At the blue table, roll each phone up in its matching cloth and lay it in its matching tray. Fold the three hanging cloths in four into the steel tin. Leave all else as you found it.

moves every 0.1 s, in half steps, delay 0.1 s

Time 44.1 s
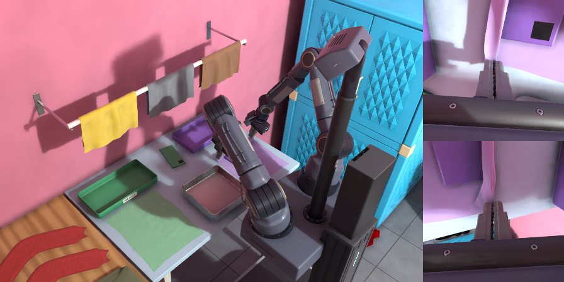C540 R555827646478595523434468568002e603704614 L515831611479595522566531432001e514716548

R508512483505500505500 L504500493508500506500
R509510485505500505500e395494431 L504500493506500507500
R509504485508500506500e373504410 L506502490508500508500
R513502488511500510500e377524411 L508502490511500511500
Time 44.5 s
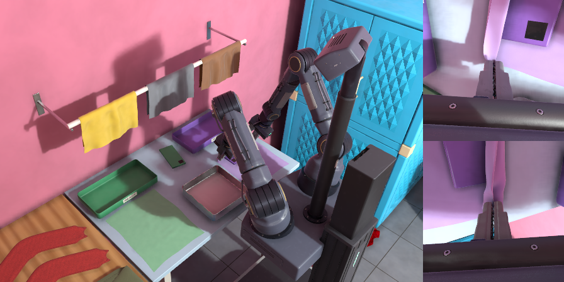C540 R557830643474593527435462566002e582702600 L516831610474593527565538434001e521713549

R516504490516500512500e392540427 L511504487514500513500
R516510490516502514500 L511506487514500513500
R515514488516500512500 L511508487512498513500
R513516488513500511500 L509510487511498511500
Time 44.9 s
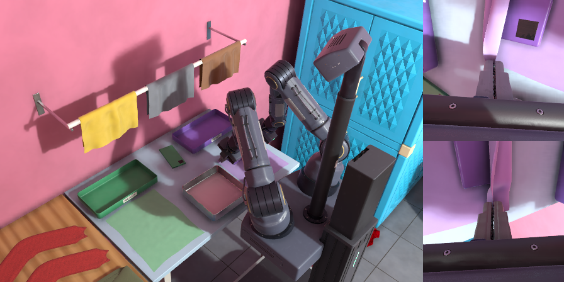C540 R560831640465586536440450562002e563711588 L518832608466587536560550438001e535711553

R510514489511500510500 L508508490510500508500e528508511
R507510494508500506500 L505504495508500506500e515508509
R505506495 L503502497
R503502497
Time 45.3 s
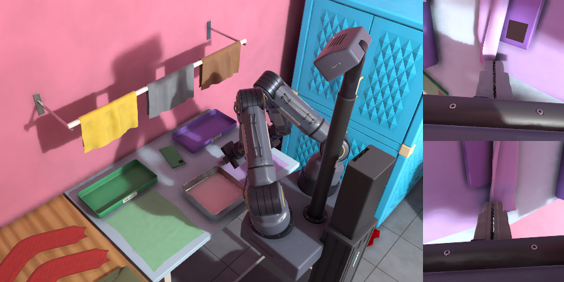C540 R561834639461582542442442558002e557718587 L520834607461582541558557441001e539713555

hold
hold
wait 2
R501498498501500502510 L499498496500500500510
R501496498
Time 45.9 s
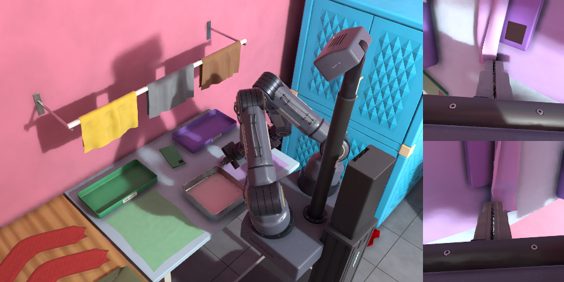C540 R562834639460582542443442558002e557718587 L520834607461582541558557441001e538713555

R501496498500500500500 L501498496501498502500
R503494495 L503496495
R508494490 L510496489
R512494484 L516496481
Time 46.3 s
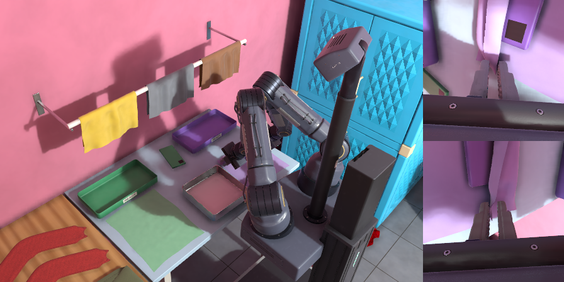C540 R562834638460581542443442558012e558717587 L520834606460582541558558442011e539712554

R518494481498500499500 L524498475499500498500
R519494478 L526496472
R519494478497500497500 L524496475497500497500
R516494481497500497500 L521498478495500497500
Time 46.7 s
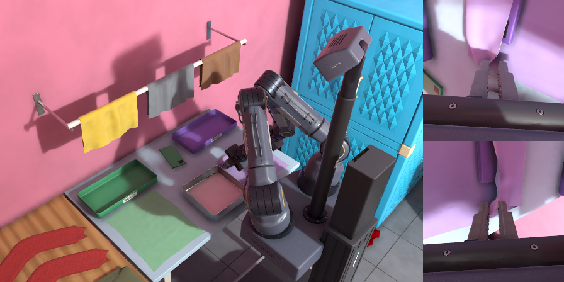C540 R566833634461582541442443559012e559716587 L525833601461583541558556441011e540710553

R510496489 L511498487
L504498493499500498500
hold
L499500498
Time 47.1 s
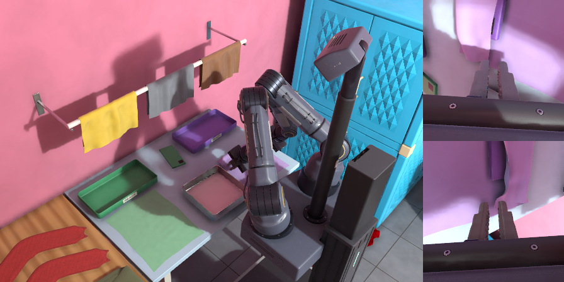C540 R567832632462583540442445559012e559715586 L527833599462584539559555441011e541709552

R501498498499500498500
R505498495497500497500 L505496495498500499500
R508494490497500497505 L511494489497500497505
R518490481492500492500 L522490480494502491500
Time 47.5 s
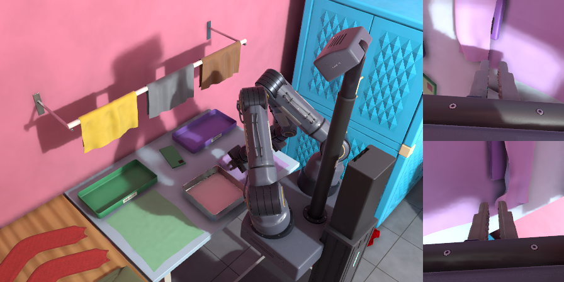C540 R568832632463584539441447560012e560713586 L527833598463585538560553440011e541709552

R524490473488500487509 L528486472489502489509
R529490468484500486500e536458497 L534486466484500486500
R533490462481500484504 L541488458481500484513
R537494461481500482500 L543492458483500484500
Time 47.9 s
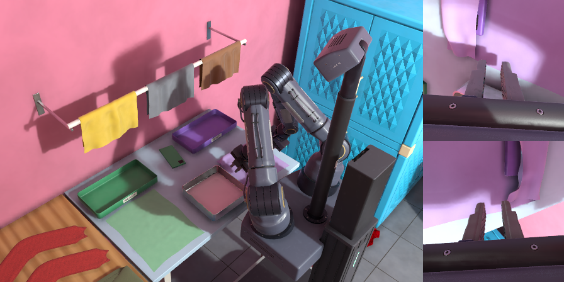C540 R573830626471591530436458565025e568704586 L534830592471591530564542435025e540704547

R537498459481500482504 L543498458483500482503
R537500459483500482500 L540502456481500482500
R537504459483500482504 L540504456481500482504
R534506464483500484500 L537506461483500484500
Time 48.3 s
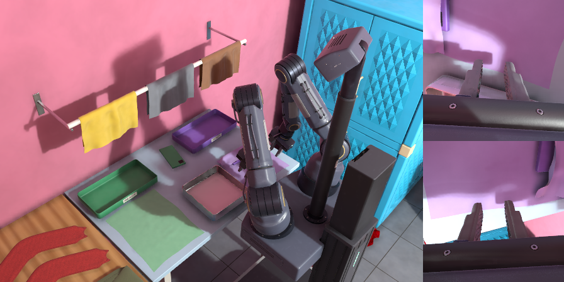C540 R581830618484597517432477569033e581697590 L543830583483597517568524431032e531703544

R527506470486500487500e559488542 L531506469486500487500
R524506473487500489500e537496530 L527508470489500489503
R526510472487500489500e486508502 L529510468488500487500
R527512470488500487503e445518479 L531510467486500487500
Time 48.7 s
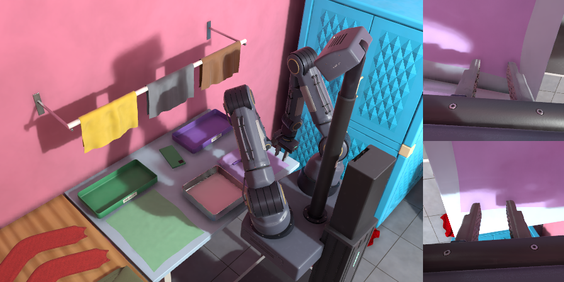C540 R587831612493600507430491571033e588696595 L550832576493599507570510429035e525706545

R522510473491500488500e444518476 L524508473489500490500
R516506481492500494500 L514506484494500493500
R510502491495500497500 L508504492497500497500
R503500497
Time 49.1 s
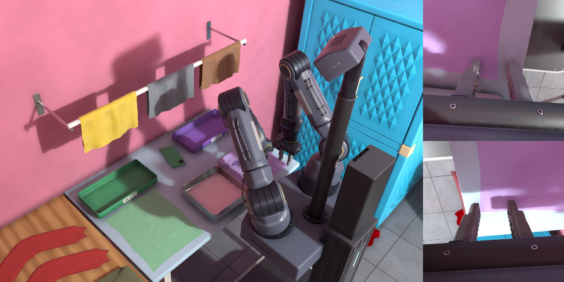C540 R591833607500600500430500572036e580699592 L554833571500600501570501429035e523708546

hold
hold
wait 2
R501500498
L499500498
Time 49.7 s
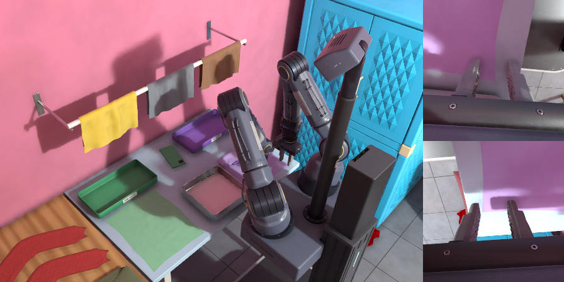C540 R591833607500600500430501571036e579699592 L554834571500600500570500429035e523708546

hold
hold
hold
R499504496 L498502499500502500500
R497508495500502500500 L494506500
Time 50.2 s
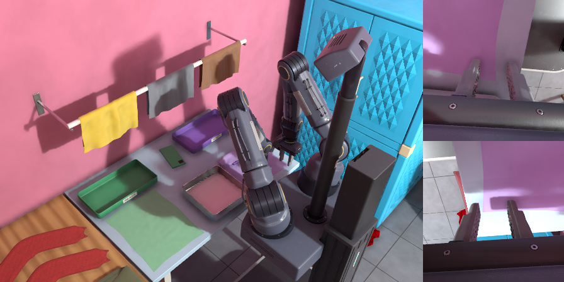C540 R591834607500600500430501572036e579699593 L554834571500600500570500428035e522708546

R496510493 L489510499500504500500
R496512491502504501500 L487512497500504500500
R496512491502504501500 L489510499500504500500
R498508492500504500500 L494508500
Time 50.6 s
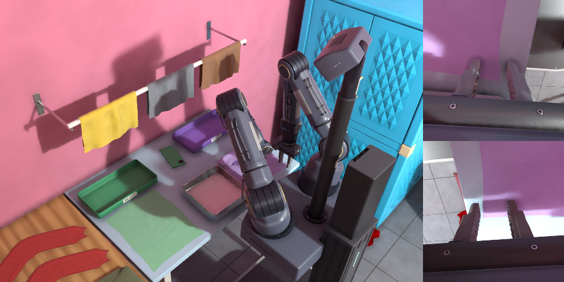C540 R590836606500600500432500573036e583700598 L552836571500600500568500427035e521710547

hold
hold
L499498498
hold
L499500498
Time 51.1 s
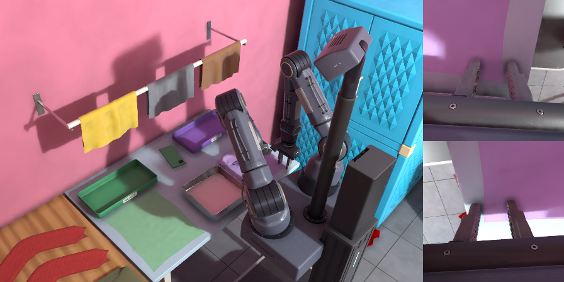C540 R590837605500600500433500574036e583701599 L551837571500600500567500426035e521710547

R501502498 L499502498
R501504498 L501504498
R500504500 L501506498
R500506500
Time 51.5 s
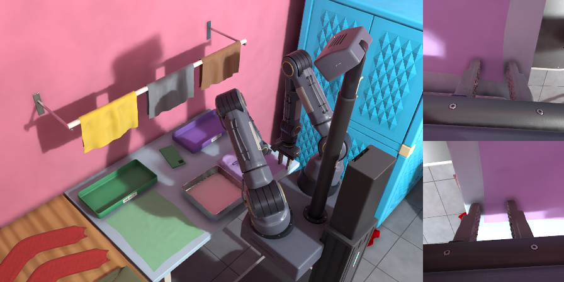C540 R590837605500600500433500574035e584701600 L551837571500600500567500426035e521710547

hold
R501504498500500500497 L501506498498500499497
hold
R501504498500500500493 L499504498499500498493
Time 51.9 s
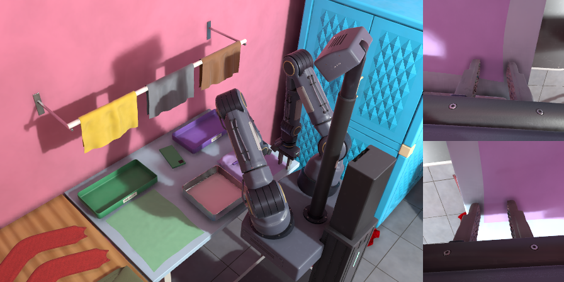C540 R590837605500600500433499574035e585701601 L551837571500600500567500426032e521711547

R500504500 L499504498
R500504500499500498497 L499504498498500501497
R498504501 L498506501498500501500
R498504501498500499497 L498504501499500498497
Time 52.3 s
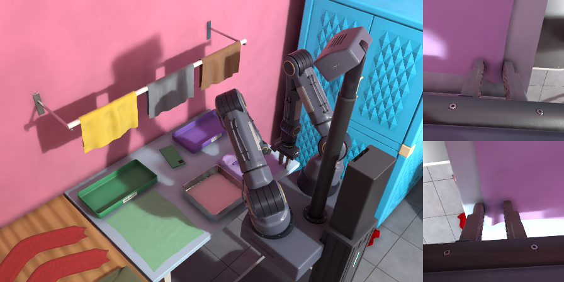C540 R590837606500600501433499574025e585701600 L551837572500600500567500426025e521711548

L498504501
R498506501500500500496 L498506501500500500497
R499504502 L498506501
R499504502500500500497 L498504501498500501497
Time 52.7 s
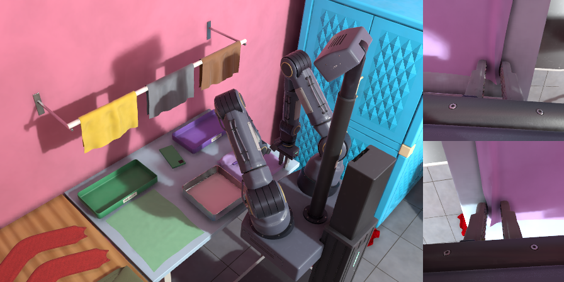C540 R589837606499600500433499574018e583701599 L550837572500600500567500426019e520711547

L496504501
R498504501499498498497 L498506499499500498497
R497504503 L498506501
R497504503500500500497 L498504499500500500497
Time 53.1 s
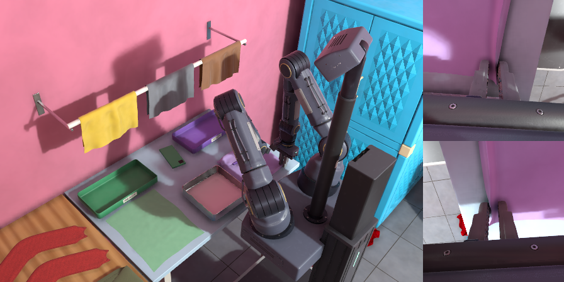C540 R589837607500600500432500573012e580701597 L550837573500600500567500426012e519711547

R497504503 L496504501
R499504502500500500495 L498506501498500501495
R497502503 L496506501
R497504503
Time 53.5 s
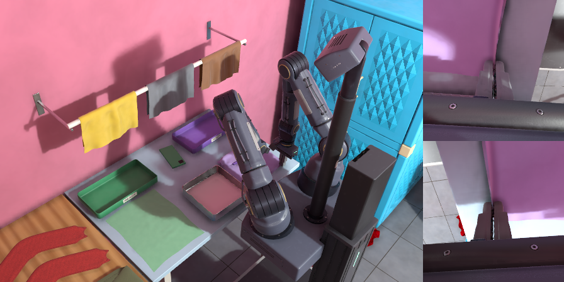C540 R588837607500600501432499574002e580702597 L549837574500600500567500426002e519712547

R495504503 L496504501
R495504505 L495504503
hold
R499502502 L498506499
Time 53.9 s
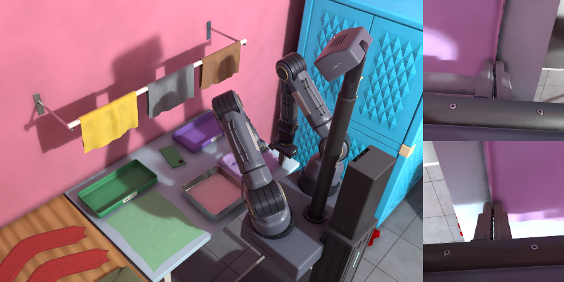C540 R587837608500600500432499574002e578702595 L548837574500600500567500426002e518712547

hold
hold
hold
R498498501 L498500499
R497490503 L496494501502500501500
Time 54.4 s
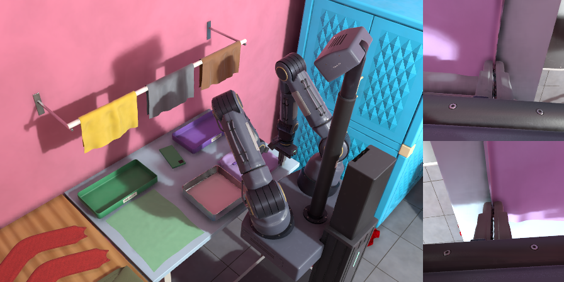C540 R587837608500600501432499574002e577702595 L548837574500600500567500426002e518712547

R493476506502500501500 L495480503503500503500
R490466509505500503500 L493466506503500505500
R487458514505502505500 L488458509505500505500
R483456515503502505500 L485456512505500505500
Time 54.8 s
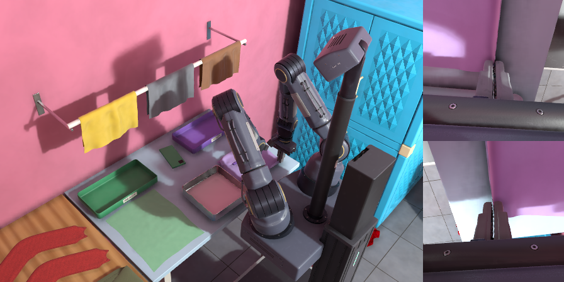C540 R585832611498600502432497574002e576698586 L547832576497600502567503426002e518707543

R482456517503500503500 L484456517505500505500
R481456522505500503500 L482456519
R479456522505500503500 L478456520503500503500
R477458523503500503500 L477458523503500503500
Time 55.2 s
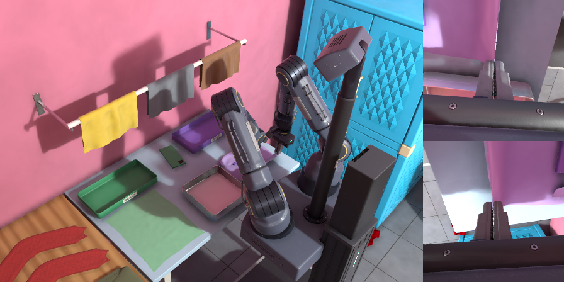C540 R581822615495600505433493574002e576694574 L543823580495600505567507426002e516703537

R476460527502500501500 L478460527503500503500
R475462529502500501500 L474462528
R472468528 L472468528
R473474530 L471474530
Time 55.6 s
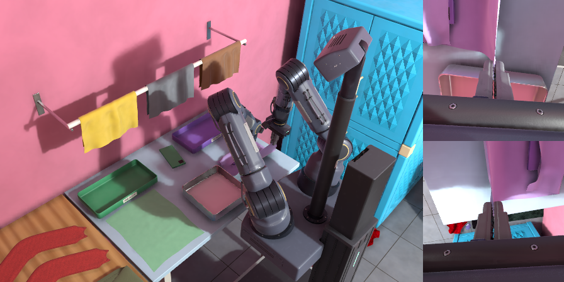C540 R575814621493600507433490574002e574694568 L537814586493600507567510426002e513701533

R471478532499500498500 L471478530
R468478535498500499500 L469478533498500499500
R468482535497500497500 L468482535497500497500
R470488535497500497500 L468488535497500495500
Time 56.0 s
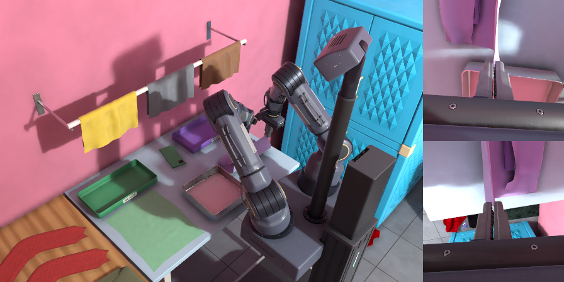C540 R568809629495600506433492574002e569698568 L530809593494600506567508426002e509704533

R467494533495500497500 L467494533495500495500
R467500533495500495500 L467500533495500497500
R468506535495500495500 L467508533495500497500
R467512533495500495500 L467512533495500495500
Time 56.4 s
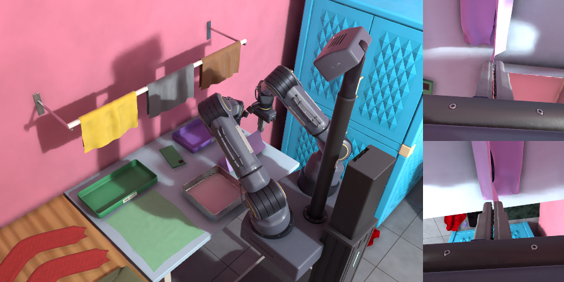C540 R561808636499600502433498574002e563704573 L523809601498600502567503426002e506710537

R469518533495500495500 L469518533494498493500
R471522532494500493500 L469522531494498493500
R473524530492500494500 L473524530494500493500
R474526528492500494500 L474524528494500493500
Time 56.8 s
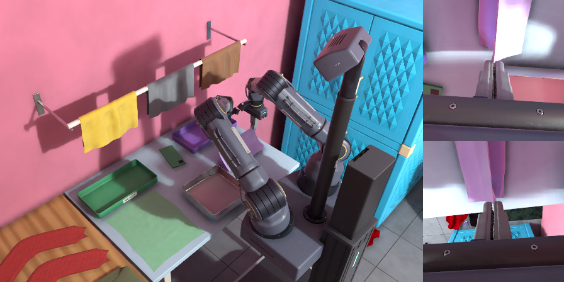C540 R554813644504600497433505574002e558714580 L516813609503600497568496426002e503719543

R478530527492500494500 L476528525492500494500
R478534525492500492500 L476534525492500492500
R479538524492500492500 L478538525492500492500
R481540522492500492500 L479540522492500492500
